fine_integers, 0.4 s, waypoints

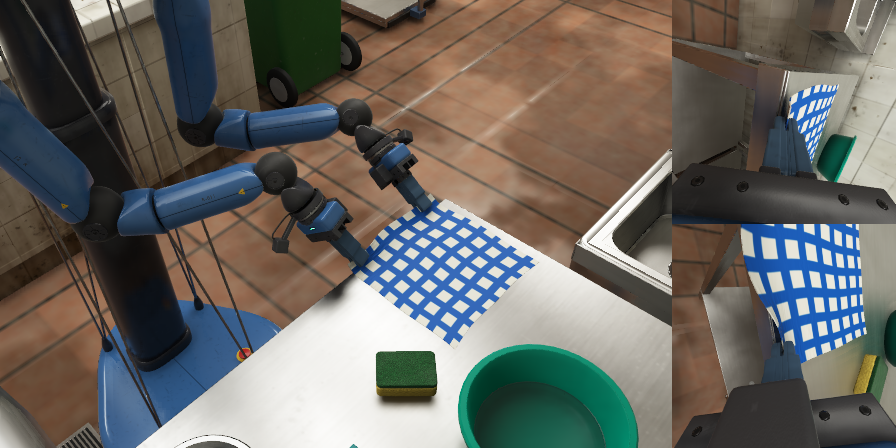R 486 205 21, 60 28 -75, 77 2 63, 2. L 479 398 16, 81 2 -58, 58 1 81, 2. Camera 1079 -393 936, -53 48 -70, 71 70 -5
48562,20547,2094,17857,20175,9385,192,47855,39817,1622,16352,16692,8598,194

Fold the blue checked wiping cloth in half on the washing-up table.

47149,20550,6094,18623,20739,8678,0,47857,39814,5622,17268,17643,7567,49
